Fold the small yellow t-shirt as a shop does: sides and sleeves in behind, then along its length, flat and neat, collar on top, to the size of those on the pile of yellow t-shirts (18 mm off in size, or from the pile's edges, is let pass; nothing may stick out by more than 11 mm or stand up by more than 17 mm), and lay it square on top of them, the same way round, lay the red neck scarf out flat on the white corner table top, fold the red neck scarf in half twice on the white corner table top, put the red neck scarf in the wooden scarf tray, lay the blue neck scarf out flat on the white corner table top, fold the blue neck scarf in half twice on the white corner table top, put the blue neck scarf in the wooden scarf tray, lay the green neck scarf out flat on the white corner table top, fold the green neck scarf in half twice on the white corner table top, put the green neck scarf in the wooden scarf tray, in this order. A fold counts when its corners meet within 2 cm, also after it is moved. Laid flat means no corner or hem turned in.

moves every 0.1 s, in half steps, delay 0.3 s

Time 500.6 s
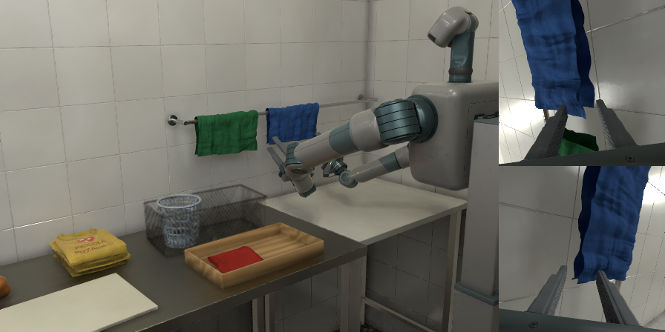C512 R569593824451442565534418454052e670593744 L518591786451443566466582546052e541582671

hold
hold
hold
R501496494
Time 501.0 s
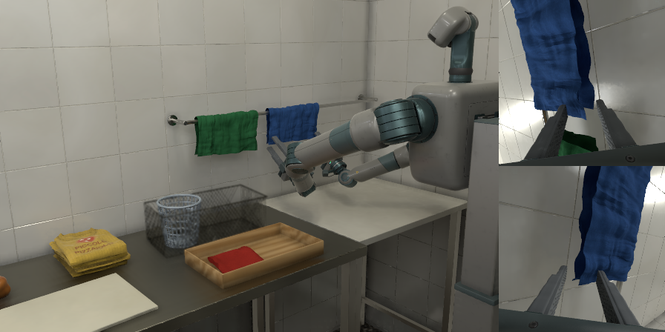C512 R569593824451442566534418454052e670592744 L518591787451443566466582546052e541582671

hold
hold
hold
hold
R502494498500502500497 L498494498500500500497
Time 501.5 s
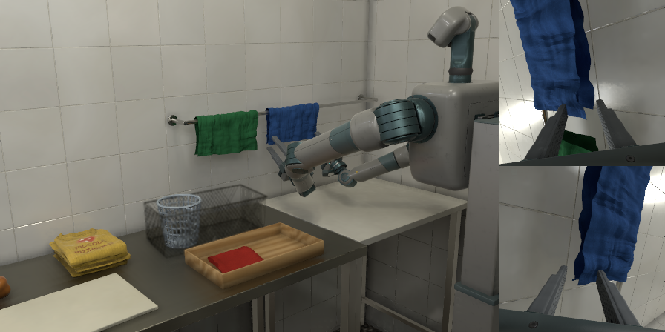C512 R569593824451442566534418454052e670592744 L518591787451443566466582546052e541582671

R500490500500502500494 L498492500500500500494
R500484500 L498484500
R498478500 L498480500502500500497
R500476498 L498476498
R500474498 L500476498
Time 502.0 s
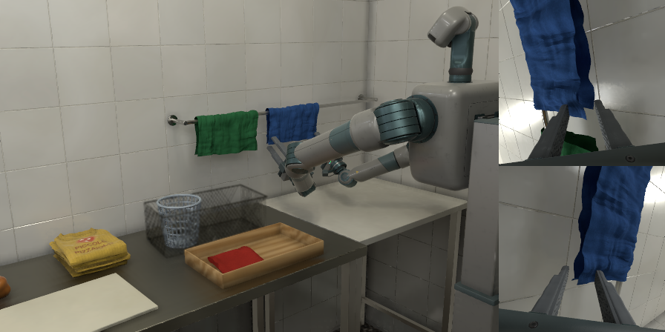C512 R569593824451442566534418454046e670592744 L518591787451443566466582546046e541582671

R502476498 L500476498
R500478496500498500497 L502480498
L502486498
R500490496500500500492 L502490498500500500493
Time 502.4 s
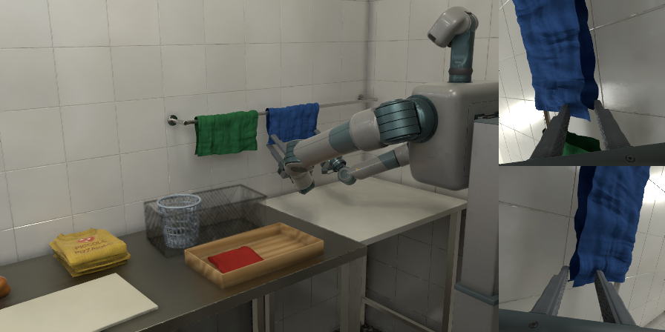C512 R569590825452442566534418453046e671591746 L517588788451443566466582546043e540580671

R500496498500500500500 L500496498
R500500500500500500492 L498498498500500500491
R498502500 L498502500
R498502500500500500493 L498504500500500500494
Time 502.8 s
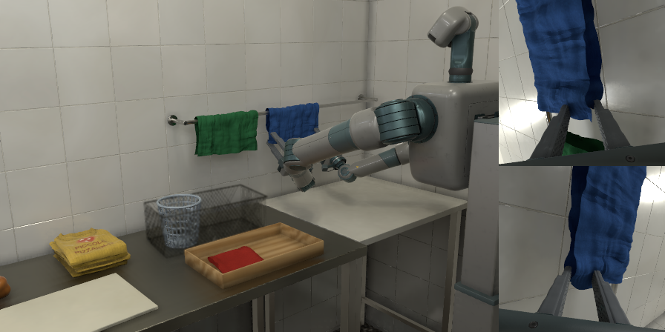C512 R569587825451443566534418454037e672590746 L517586788451443566466582546037e539579671

R496502500 L498504502
R498502502 L498502502
hold
hold
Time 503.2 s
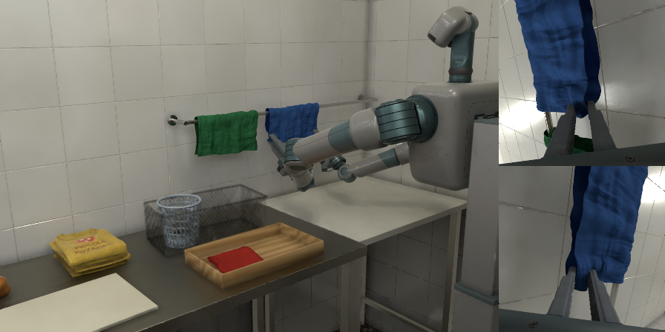C512 R568588825451443566534418454022e671590746 L517586788451443566466582546022e539579672

hold
hold
hold
hold
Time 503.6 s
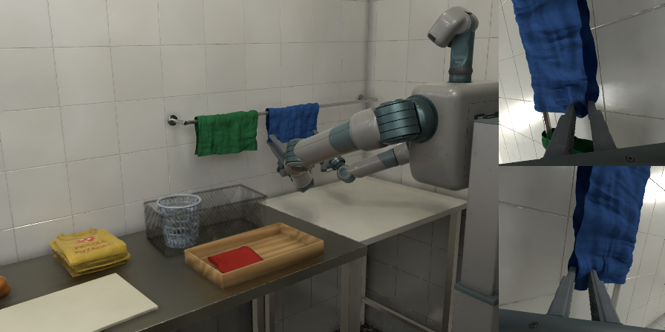C512 R568588826451443566534418454022e670590746 L517587789451443566466582546022e541580672

L499496494
hold
hold
L500496496
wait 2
R500498498500500500493 L500498498500500500492
R498498498500500500490 L500498498500500500490
hold
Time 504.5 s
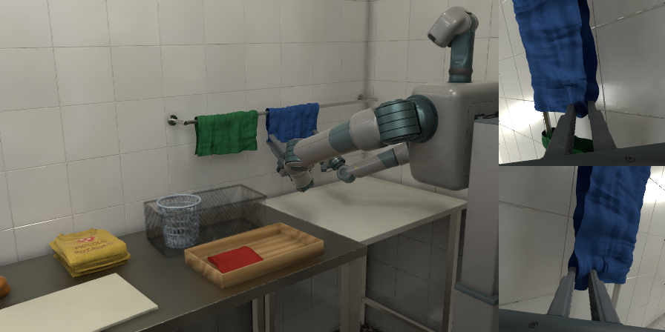C512 R568588826452443566534418454022e670590746 L516586789451443566466582546022e540580672

R500496496500500500494 L502496496500500500494
R502496496500500500494 L502496496500500500494
R502496496500500500495
hold
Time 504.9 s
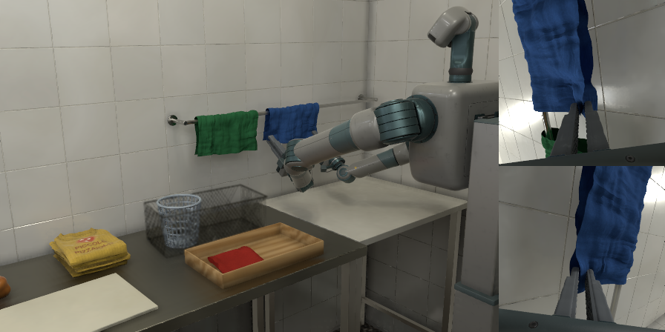C512 R568589826452443566534418454012e669590745 L516587789451443566466582546012e540580672

hold
hold
R505494492 L503496492
R509492487498500498500 L509492485498500498500
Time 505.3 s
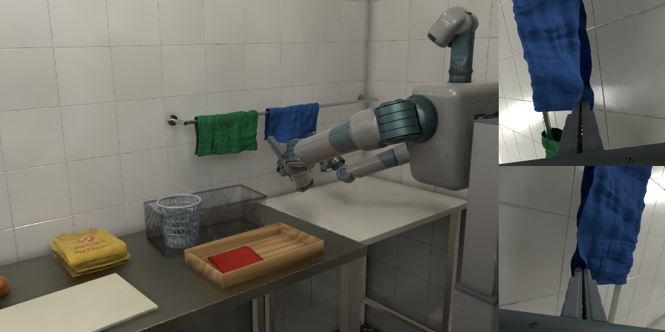C512 R568588826451443566534418454002e669590745 L516586789451443566466582546003e540580672

R518486478496500496500 L516486475496500498500
R524482470494500495500 L523482468494500497500e462474483
R529476459494500495500e564488523 L529478459492502495500
R534474453492500495500 L532474453491502493500
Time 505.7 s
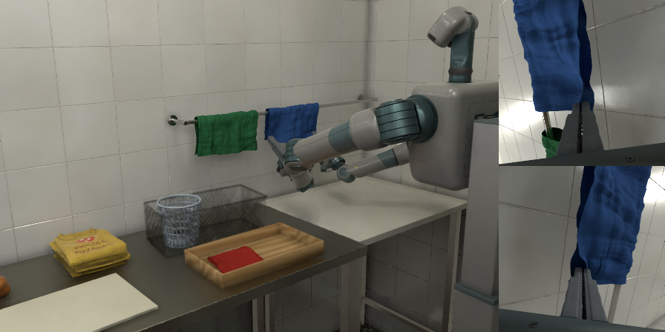C512 R568588826451443566534418454002e670590746 L516586788451443566466582546003e539579671

R538472451491500493500 L534472447489500493500
R538470449489498493500 L536472445489500493500
R540470447491498491500 L538470445489500493500
R540470447491498491500 L538472447489500493500e466470477
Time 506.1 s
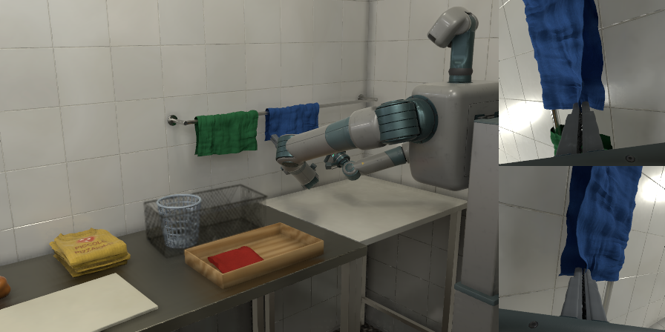C512 R572586821450448569531415458002e681589750 L520584783449448569469585542003e531574667

R538472449491500493500 L536472449491500493500
R534474453491500493500 L534476451491500493500
R529478459492500495500e539484507 L530480455491500493500
R525480466494500495500 L525480462494500495500
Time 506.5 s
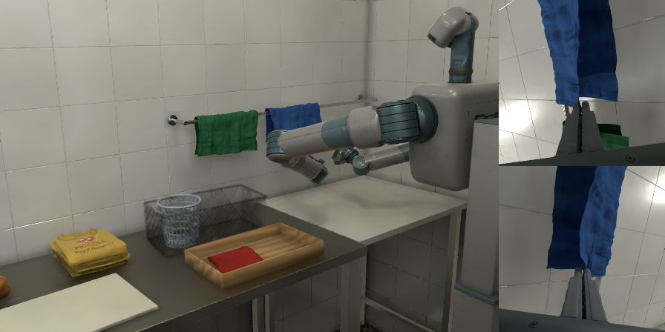C512 R578581813447454572527411463002e695587752 L526579775447455572473589536003e523569662

R520484472494500497500 L520484470496500496500
R516488479496500496500 L514488477
L509492485498500498500
R505494492 L503494492
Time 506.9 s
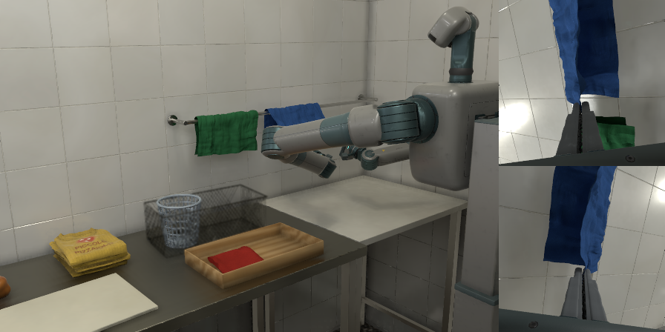C512 R583578806446460574524408468002e703584753 L531576768445461574477592532003e519565659

hold
hold
hold
hold
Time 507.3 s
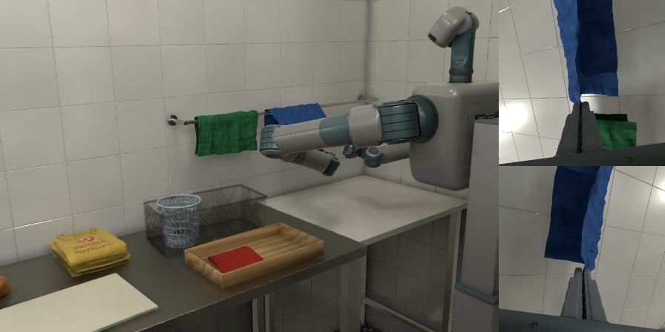C512 R585577804445462575522407469002e705583754 L533575765445463575478593530003e518565657

hold
hold
L502500498
hold
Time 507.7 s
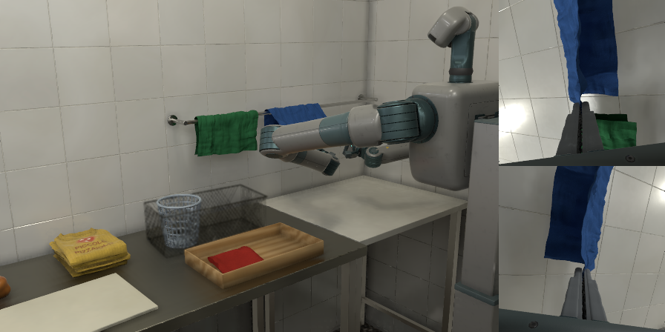C512 R585577804445462575522407469002e706583754 L533575765445463575478593530003e518565657

hold
hold
B499500500
B490499500
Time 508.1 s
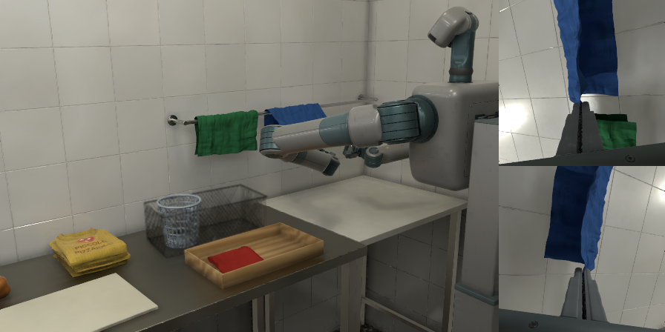C512 R585577804445462575522407469002e706583754 L533575765445463575478593530003e518565658

B476497500
B462496500
L511486485 B457496500
B462496500
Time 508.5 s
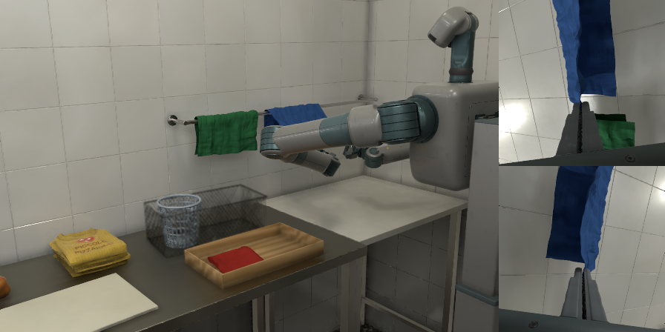C512 R586578803445463575522407470002e706583753 L534576765445463575478593530003e519565657

B477497500
hold
hold
hold
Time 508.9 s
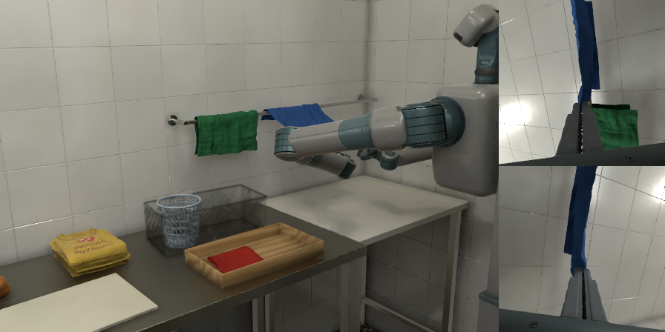C512 R599575786445461574523408469002e717583740 L547573748445462574478592531003e529565644

hold
hold
hold
hold
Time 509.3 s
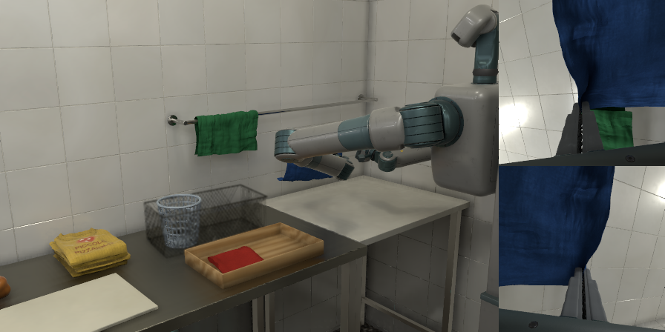C512 R596578791445463575522407470002e717583739 L544577753445464575478593529003e530565643

hold
hold
hold
hold
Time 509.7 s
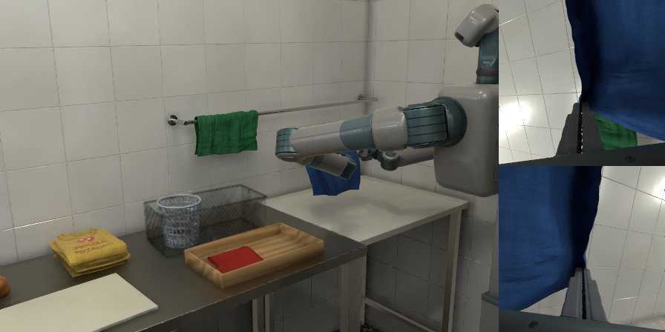C512 R598576788445462575522407469002e718583739 L546574750445463575478593530003e530565642

hold
hold
hold
R500494498 L500496498
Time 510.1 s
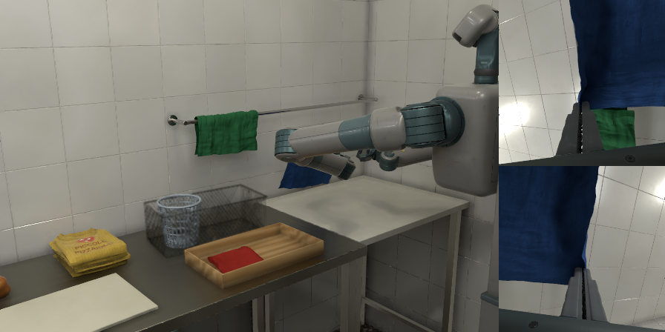C512 R597577789445462575522407469002e718583739 L545575751445463575478593530003e530565643

R498482498e494484501 L500482498e502486502
R500462496e494466501 L500464498e502468502
R502444496e496450500 L500444496e502450502
R502438496e496444500 L502438496e502444502
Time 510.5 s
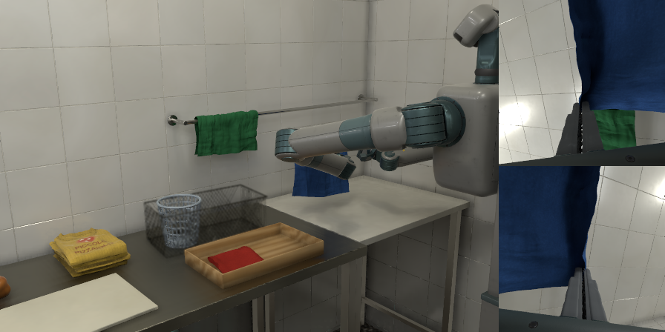C512 R597576789445462575522407469002e718583739 L545575750445463575478593530003e530565643

R502444496e494446499 L502442496e502446502
R500458498e494458499 L500458498e504460502
L500478498
hold
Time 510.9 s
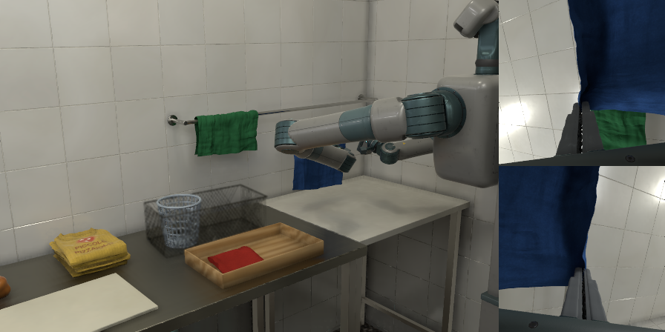C512 R598568788445462575522407469002e718576739 L545567750445463575478593530003e530558642

hold
hold
hold
hold
